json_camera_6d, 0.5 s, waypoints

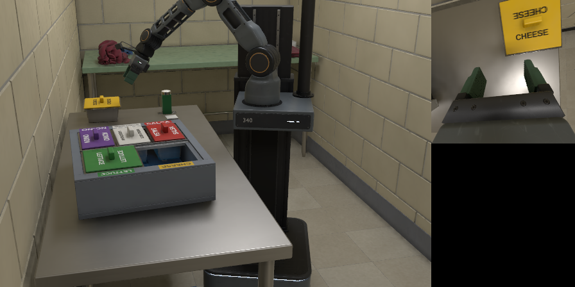R -364 -275 2055, -53 83 18, -22 -34 92, 74. Base. Camera 639, -1 -94 -34
{"arm": {"position": [-0.364, -0.275, 2.055], "rotation": [-0.820, -0.444, -0.362, -0.221, -0.337, 0.915], "gripper": 0.074}, "base": [0.000, 0.000, 0.000]}

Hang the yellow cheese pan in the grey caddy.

{"arm": {"position": [-0.364, -0.274, 2.053], "rotation": [-0.818, -0.442, -0.368, -0.230, -0.336, 0.913], "gripper": 0.074}, "base": [-0.030, 0.000, -0.020]}
